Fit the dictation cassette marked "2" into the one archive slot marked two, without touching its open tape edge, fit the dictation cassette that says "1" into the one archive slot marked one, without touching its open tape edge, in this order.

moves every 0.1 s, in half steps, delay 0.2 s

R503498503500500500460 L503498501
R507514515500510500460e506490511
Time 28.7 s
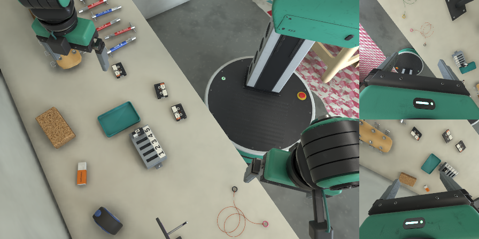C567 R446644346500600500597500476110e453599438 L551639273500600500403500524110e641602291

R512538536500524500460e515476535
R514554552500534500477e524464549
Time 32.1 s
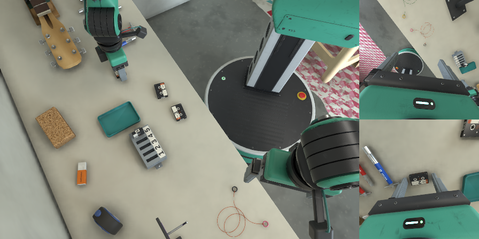C567 R456698376500600500545500411066e461587451 L551639273500600500403500524110e641602291

R503498501500500500460
R503498501500500500490
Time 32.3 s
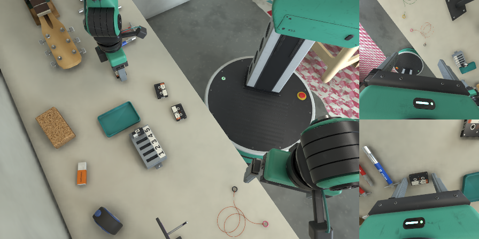C567 R456699376500600500545500411066e461587451 L551639273500600500403500524110e641602291

R503498501501500502490
R503498501501500502490
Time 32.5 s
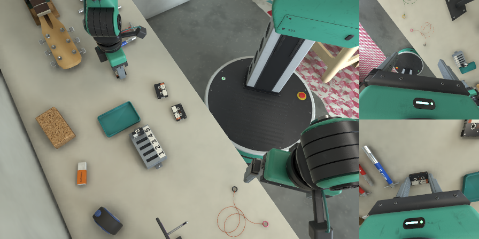C567 R456699376501600500545500411049e461587451 L551639273500600500403500524110e641602291

hold
hold
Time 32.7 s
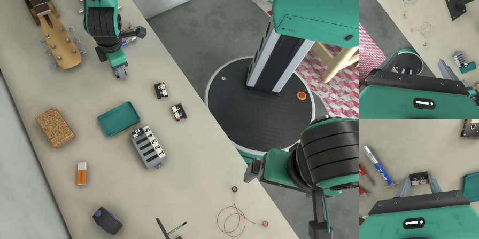C567 R456699376501600500545500411049e461587451 L551639273500600500403500524110e641602291

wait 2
R504458499494490500500
R507422496489478499500
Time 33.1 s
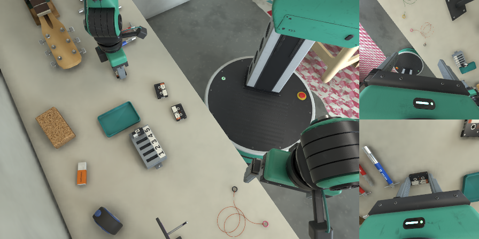C567 R456699376500600500545500411049e461587451 L551639273500600500403500524110e641602291

R513428489487470498500
R521458479486466496500
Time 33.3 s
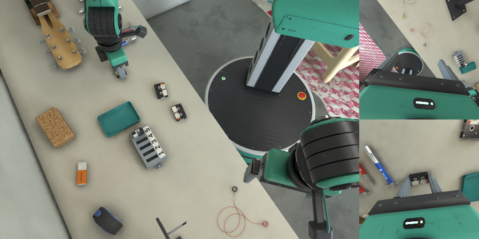C567 R456696375500600499547499412049e462585452 L551640273500600500403500524110e641603291

R523482472484466497500
R524490471485466499500
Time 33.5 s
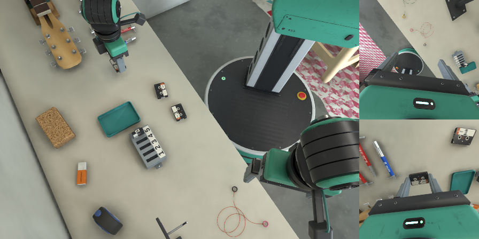C567 R457687374501600494557494418049e466582456 L552639273500600500403500524110e641602291

R527492473485466499500
R529492472484466497500
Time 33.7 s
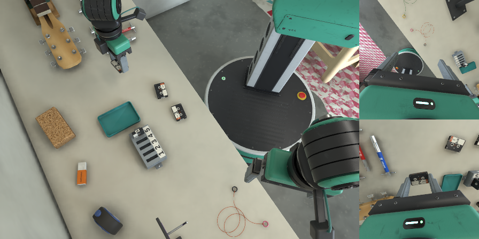C567 R459685371503599489567489426049e466583458 L552639273500600500403500524110e641603291

R526492471482464497500
R526492471483464499500
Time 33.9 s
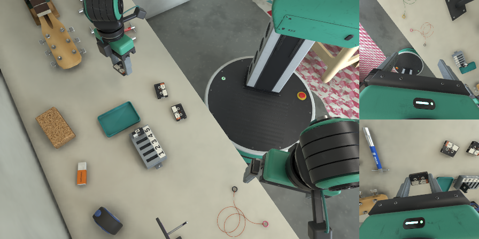C567 R461685369505599485573486433049e466584459 L551640273500600500403500524110e641603291

R527492473485466499500
R527492473484466497500
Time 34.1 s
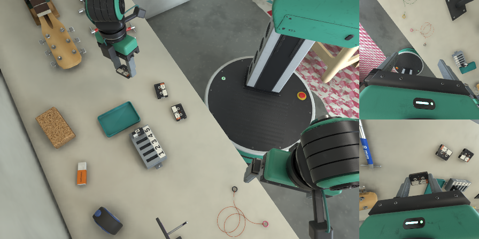C567 R464684365508598480581482445049e465587459 L551639273500600500403500524110e641603291

R529492472484466497500
R527492473485466499500
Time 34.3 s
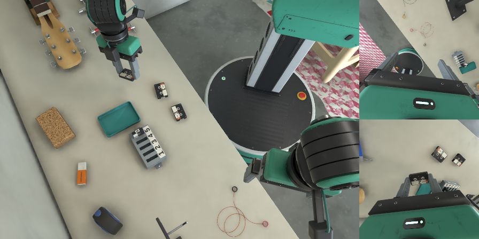C567 R467683361513596475589478460049e464589460 L551639273500600500403500524110e641603291

R527490473483464499500
R528490474482464497500
